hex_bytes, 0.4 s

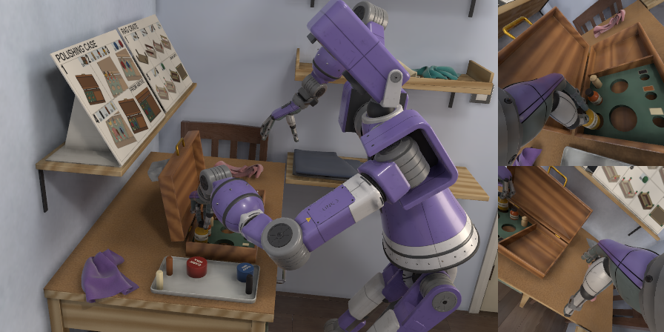R 144 594 1657, 0 100 0, -100 0 5, 96, tips 15 -12 123, 21 106 124, 4 106 125, -13 107 122. L -96 729 1260, -4 100 2, 41 4 -91, 10, tips 15 -32 124, 23 -53 125, 6 -61 125, -10 -43 56. Base. Camera 826, 2 39 92, 100 -5 0

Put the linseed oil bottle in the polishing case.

8008008008008008000008008008008008008008008008008008008008147F480E7C08557FEFFF800800800800800800800800800800800800800800800
